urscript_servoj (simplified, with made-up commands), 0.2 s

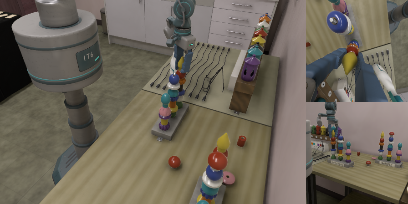R joints -15 47 108 0 25 -42, 535 131 234, 0 0 -100, -84 54 0, 29. Torso joints 412. Base. Camera 829 -688 731, -36 69 -62, 89 46 0
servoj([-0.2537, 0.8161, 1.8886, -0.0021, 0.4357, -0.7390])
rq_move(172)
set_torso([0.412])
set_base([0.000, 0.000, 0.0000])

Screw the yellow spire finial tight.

servoj([-0.2622, 0.8234, 1.8705, -0.0046, 0.4460, -0.2224])
rq_move(253)
set_base([0.000, 0.000, 0.0004])
